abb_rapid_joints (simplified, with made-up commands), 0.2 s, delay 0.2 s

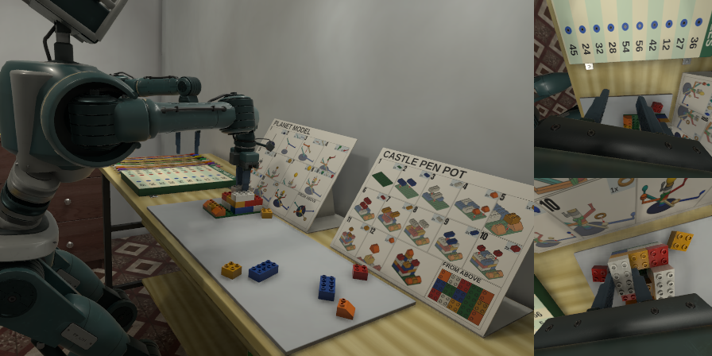R joints 93 -1 -105 59 -80 79 60, 531 33 73, 0 0 -100, -3 -100 0, 30. L joints 94 52 -86 113 95 -96 136, 413 205 163, 0 0 -100, 96 -28 0, 48. Torso joints 308. Base. Camera -106 -1029 441, 55 80 -26, 83 -55 8
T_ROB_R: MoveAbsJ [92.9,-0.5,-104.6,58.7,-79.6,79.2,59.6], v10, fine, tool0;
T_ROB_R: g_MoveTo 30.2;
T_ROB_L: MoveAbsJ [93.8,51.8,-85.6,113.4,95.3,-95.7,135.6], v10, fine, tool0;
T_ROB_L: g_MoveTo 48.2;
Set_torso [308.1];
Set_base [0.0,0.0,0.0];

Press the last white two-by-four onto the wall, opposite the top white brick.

T_ROB_R: MoveAbsJ [92.8,-0.6,-104.7,58.7,-79.7,79.0,59.6], v10, fine, tool0;
T_ROB_R: g_MoveTo 0.0;
T_ROB_L: MoveAbsJ [93.9,51.7,-85.6,113.3,95.4,-95.8,135.6], v10, fine, tool0;
